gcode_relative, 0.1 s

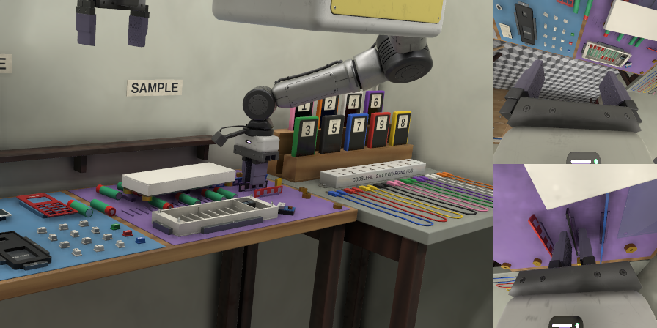R 442 -374 28, 0 0 -100, 100 -7 0, 16. L 420 52 333, 0 0 -100, 0 -100 0, 94. Base. Camera -563 778 405, 65 -73 -22, -73 -68 9

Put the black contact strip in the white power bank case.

T1 G91 G1 X-0.3 Y0.0 Z-0.7
